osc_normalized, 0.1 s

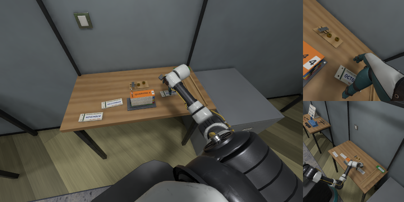R 511 -492 77, 0 1 -100, 94 -34 0, 96, tips 15 -12 123, 24 106 124, 6 106 125, -10 40 67, -21 39 62. Base. Head -34 49. Camera 70 -49 662, 52 -37 -77, -56 -83 1

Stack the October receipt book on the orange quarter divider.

[0.000, -0.011, -0.006, 0.000, 0.000, 0.000, -0.96, -0.001, 0.041, 0.002, 0.001, -0.061, 0.001, -0.001, -0.047, -0.005, 0.000, 0.000, 0.000, 0.000, 0.000, 0.000, 0.000, 0.000, 0.000, 0.000, 0.000]
